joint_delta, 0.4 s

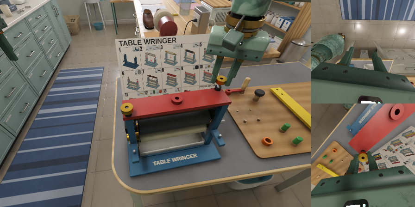R joints 129 27 -107 90 -98 105 -142, 520 -123 262, 1 0 -100, 21 98 1, 25. L joints 140 64 -117 83 -120 127 -116, 496 463 287, 0 1 -100, 100 5 0, 54. Torso joints 262. Base. Head 7 45. Camera 179 10 499, 70 8 -71, 12 -99 0

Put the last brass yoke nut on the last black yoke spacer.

R496501500503499496504490 L500500500500500500500500 B500500500 E500500
